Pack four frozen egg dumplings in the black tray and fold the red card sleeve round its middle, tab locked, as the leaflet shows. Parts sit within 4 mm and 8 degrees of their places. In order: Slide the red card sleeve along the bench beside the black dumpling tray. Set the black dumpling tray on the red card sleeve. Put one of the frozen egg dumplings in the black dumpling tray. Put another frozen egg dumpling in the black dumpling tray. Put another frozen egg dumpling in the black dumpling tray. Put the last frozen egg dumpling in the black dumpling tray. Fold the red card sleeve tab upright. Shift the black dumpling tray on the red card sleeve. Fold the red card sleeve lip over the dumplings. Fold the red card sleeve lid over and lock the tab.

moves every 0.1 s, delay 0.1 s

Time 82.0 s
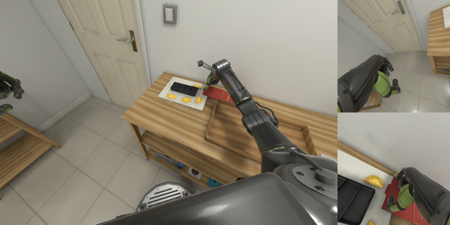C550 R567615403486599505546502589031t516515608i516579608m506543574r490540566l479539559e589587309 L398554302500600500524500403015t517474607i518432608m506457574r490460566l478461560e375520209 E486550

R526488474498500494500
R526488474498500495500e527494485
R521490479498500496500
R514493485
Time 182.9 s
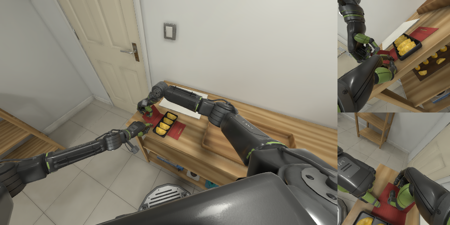C550 R467633355499598479413509548007t517529606i518560605m506543574r490540566l479539560e556585319 L466650335517595526449531419000t532422594i529390621m505460564r490462559l478462554e388585260 E486550

R507497496i500499501
R502502499i499501502
R496506502i499502502
R491509505i499503503
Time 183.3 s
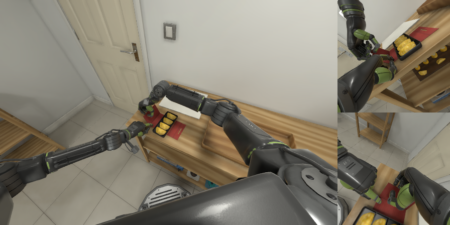C550 R467633355499598479413509548008t517529606i518561605m506543574r490540566l479539560e556585319 L466650335517595526449531419000t532422594i529390621m505460564r490462559l478462554e388585260 E486550

R489511506i499503503 Li498514503
R490508508503500498500
R492503511509500496500i499501501
R495498515512500496500 Li498515504
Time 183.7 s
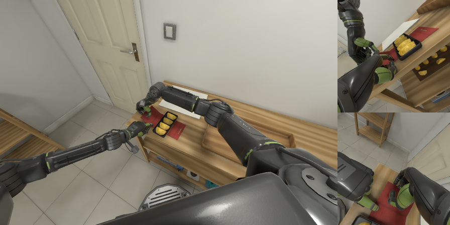C550 R463636359503599484413510548009t517529606i518564608m506543574r490540566l479539560e549584319 L466650335517595526449531419000t532422594i529390621m505460564r490462559l478462554e388585260 E486550

R500497518513500498500i500501499
R502498515510500499500 Li498516504
hold
R500499501
